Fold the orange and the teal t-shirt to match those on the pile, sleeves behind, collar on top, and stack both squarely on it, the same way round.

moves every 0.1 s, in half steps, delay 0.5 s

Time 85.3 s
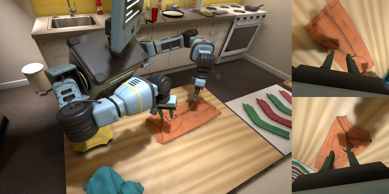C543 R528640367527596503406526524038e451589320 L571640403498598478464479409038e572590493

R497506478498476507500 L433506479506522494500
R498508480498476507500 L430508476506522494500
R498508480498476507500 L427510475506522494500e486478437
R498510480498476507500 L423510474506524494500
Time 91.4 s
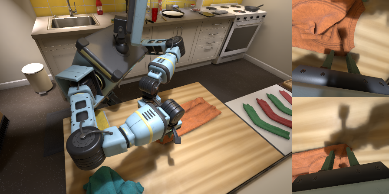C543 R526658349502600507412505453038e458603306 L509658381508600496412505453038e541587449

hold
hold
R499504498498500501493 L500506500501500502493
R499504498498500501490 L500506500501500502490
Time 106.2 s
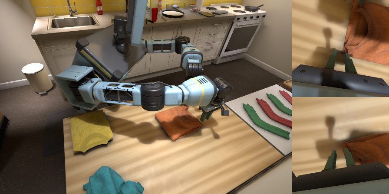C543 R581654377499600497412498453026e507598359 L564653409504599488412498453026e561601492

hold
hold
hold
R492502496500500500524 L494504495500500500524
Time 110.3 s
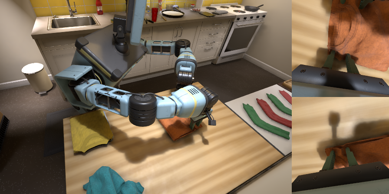C543 R568662370501600499412500453034e497596340 L552661400505600491412500453034e559602481

hold
L503512501
hold
R502508499500498500495 L503512501503500501493
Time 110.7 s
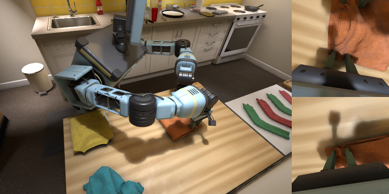C543 R568662370501600500412501453030e497596340 L552661400505600492412500453029e559602481

hold
hold
hold
R500508500500500500490 L501512504502500499490
R500508500500500500490 L501512504502500499490
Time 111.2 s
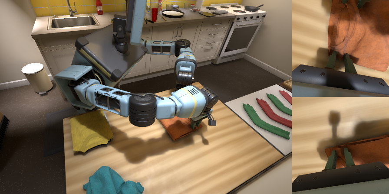C543 R568662370501600500412501453024e497596340 L552661400505600492412501453025e559602481

R502508499500500500494 L503512501502500499494
R502508499501500502494 L503512501503500501494
L501512504503500501494
L501512504503500501495
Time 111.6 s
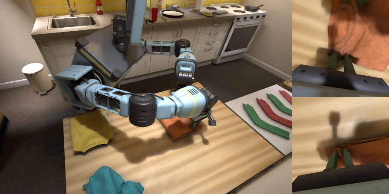C543 R568662370501600500412501452014e497596340 L552661400505600492412500453014e559602481

L501512502502500499495
hold
hold
hold
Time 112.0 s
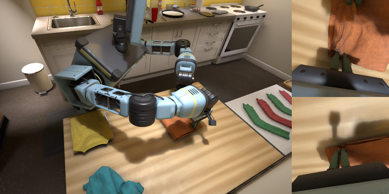C543 R568662370501600500412501452008e497596340 L552661400505600492412500453009e559602481

hold
R500506500 L501510504
R497500499 L499504503
R497490497 L496494499
R494480495 L493484498
R490472495 L492474496500500500500
R488468495 L490468495
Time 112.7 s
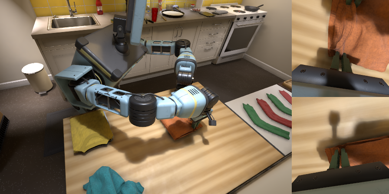C543 R568662370501600500412501452008e497596340 L552661400505600492412501453009e559602481

R490464495 L487466493
R489464493 L487466493
R489464493 L490464495
R490466495 L490466495498500501500
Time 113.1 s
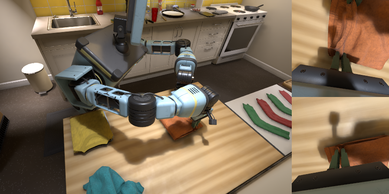C543 R567659369500600500412500452007e497595339 L552658400505600492412501453008e559601481

R491468497 L490470495
R492474496 L492474496e494480495
R492480496 L495480497
L497490499
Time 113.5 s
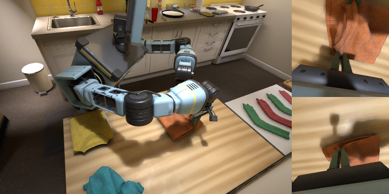C543 R565651368501600500412501452007e494591337 L549651399505600492412501453008e558598479

R500494500 L497494499
hold
hold
hold
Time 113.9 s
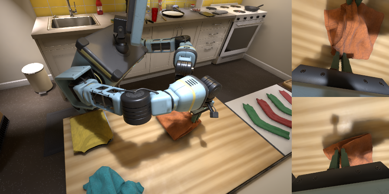C543 R563645367500600500412500452007e492588335 L547645398505599491412500453008e558594479

hold
R508514504 L508516504
R514528506e510506512 L515530508
R517534507e510510512 L518534509
R514530506 L514530506499500498500
R513530507 L512530505
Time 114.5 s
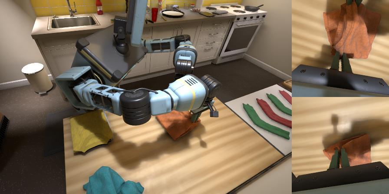C543 R563644367500600500412500452007e492588335 L547644398505599491412500453008e557593478

R512528505 L512528505
R509528503 L510528505
R508526504 L509528503
R505524503 L507526502
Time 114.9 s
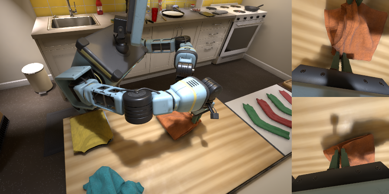C543 R565649368500600500412501452007e494589337 L549648399505599491412500453008e558595480

R505520503 L505524503
R505514503 L505516503
R508506504500500500515 L503508501
R509502503
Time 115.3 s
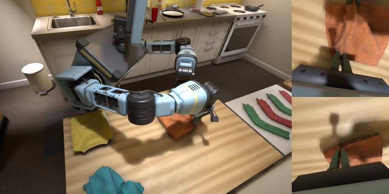C543 R567655369500600500412500452007e496593339 L552655400506599491412501453008e559599481

R510500505498500501522
R511498507497500503500
R513496508497500503518
R515496508499500504500
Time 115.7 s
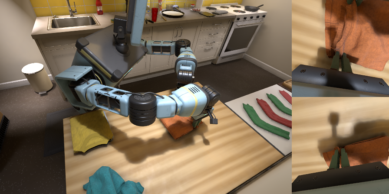C543 R569659370500600500412500452007e497595340 L553659400506599491412501453008e560602482

R515492508499500504516
R516490510497500505500
R516488510495500506500
R510492505
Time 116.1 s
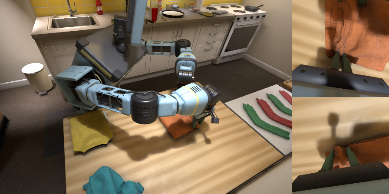C543 R571659371499600499412499452038e499596343 L553660400506599491412501453008e560602482

hold
hold
hold
R501504502500500500496
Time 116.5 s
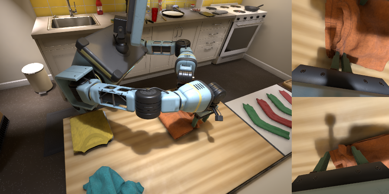C543 R574657373496600498412495452068e503597349 L553660400506599491412501453008e560602482

R499508503
R496512501
R494514502
R494516502
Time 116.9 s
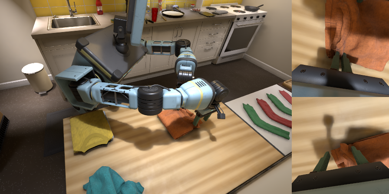C543 R575656374494600497412493452068e504597353 L553660400506599491412501453008e560602482

R495516504501500497500
R497516503
R496514501
R496512501
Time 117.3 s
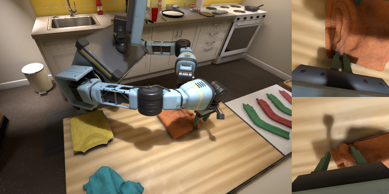C543 R575658374494600497412493452064e504598352 L553660400506599491412501453008e560602482

R497510503
R499508503
hold
hold
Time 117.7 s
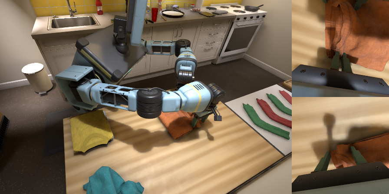C543 R574661375496600497412495452064e503599350 L553660400506599491412501453008e560602482

hold
R496506499501500502493
R493506498499500503490
R492506496499500503500
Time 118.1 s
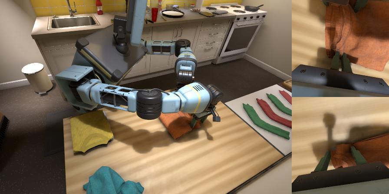C543 R573663375495600497412495452064e503599350 L553660401506599491412501453008e560602482

R494506495499500503493
R494506495499500503500
R495506497499500503494
R494506495499500503500
R494506495499500503493
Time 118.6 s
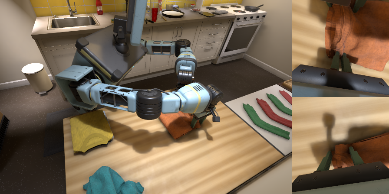C543 R572663374494600496412493452054e503599350 L553660401506599491412501453008e560602482

R494506495499500503500
R495506497499500503494
R494506495
R494506495501500502493
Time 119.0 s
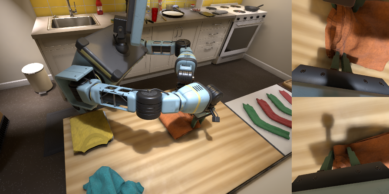C543 R571663374493600495412491453042e503599349 L553660401506599491412501453008e560602482

R494506495
R495506497498500501493
R495506497498500501500
R497506497501500502490
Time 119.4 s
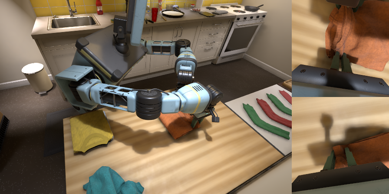C543 R570663373491599495412490453030e503599349 L553660401506599491412501453008e560602482

R497506497501500502491
R495508497500500500493
R495506497500500500493
R495506497500500500494
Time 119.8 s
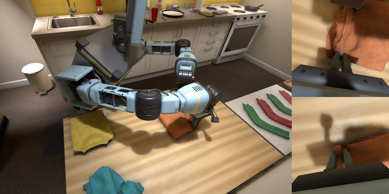C543 R569662372490599494413489453019e502598348 L553660401506599491412501453008e560602482

R497506499500500500494
R499506498500500500494
hold
hold
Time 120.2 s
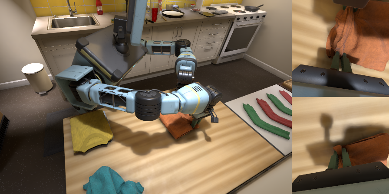C543 R568662372490599494413489453012e502598347 L553660401506599491412501453008e560602482

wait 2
R497500499 L499496498
R495490497501500497500 L497488497
R492482494 L492482496
R490476495503500495500 L491478497
R490470495503500495500 L491474497
R492466494505500494500 L490472495
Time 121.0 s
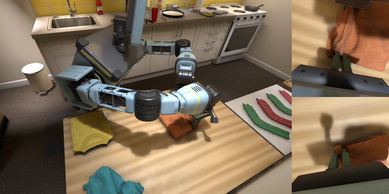C543 R568662372490599495412489453012e502598347 L553660401506599491412501453008e560602482

R490466495505498494500e481474481 L490472495e494478494
R490466495503500495500 L490474495
R490466495503500495500 L491476497
R492470494503500495500 L491476497
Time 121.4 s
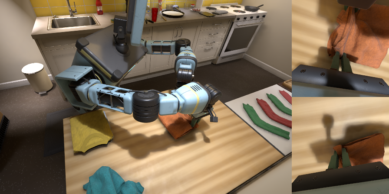C543 R567659371493600496412491453012e500596343 L552656400506599491412501453008e559600481

R494476495503500495500 L493480498
R495482497 L495484497
R497490499
R499496498 L497498499
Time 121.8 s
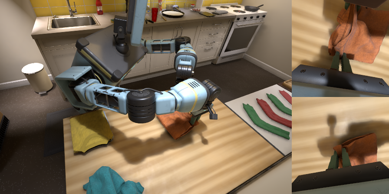C543 R565652370497600498412496453012e496591339 L549650399506599491412501453008e558596480

hold
hold
hold
hold
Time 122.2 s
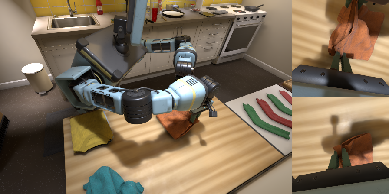C543 R563646369500600500412500453012e493588336 L548646398506599491412501453008e558594479

R498498501 L500498500
R493490498 L493490498
R487478493501500497500 L486478494
R482470491 L480472490
R480468490 L479468488
R477466488 L477466488500502500500
